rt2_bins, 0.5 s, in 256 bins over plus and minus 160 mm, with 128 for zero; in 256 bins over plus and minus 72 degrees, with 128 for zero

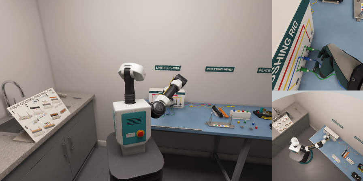R 537 -551 72, 60 9 -80, -45 -78 -43, 6, tips 17 32 106, 18 62 108, 7 44 74, -10 40 66, -21 39 59. Base. Camera -718 154 746, 91 -24 -34, -26 -97 0

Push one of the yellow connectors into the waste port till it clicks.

0 131 135 131 129 129 133 238 128 128 128 128 128 128 128 128 128 128 128 128 128 128 128 128 128 128
